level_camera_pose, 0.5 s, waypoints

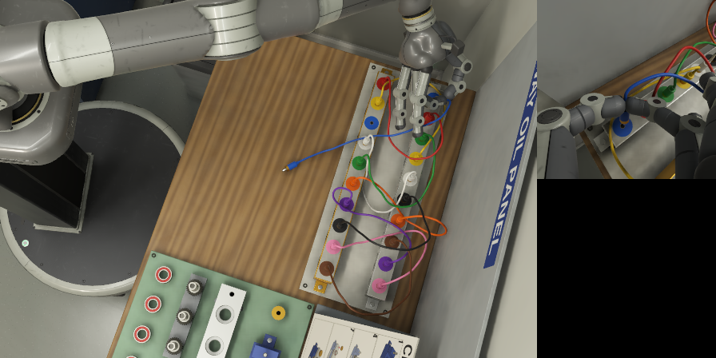R 366 1336 475, 39 64 -66, -83 -7 -56, 0, tips 0 -14 158, 30 98 175, 0 8 160, -30 98 175. Base. Camera 1408, 0 97 23, 100 0 0
R592834369539564434417493444000t500500500i500500500m500500500r500500500 B500500500

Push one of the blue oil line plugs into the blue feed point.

R592835369539564434417493444000t500503498i500497502m500494496r500498501
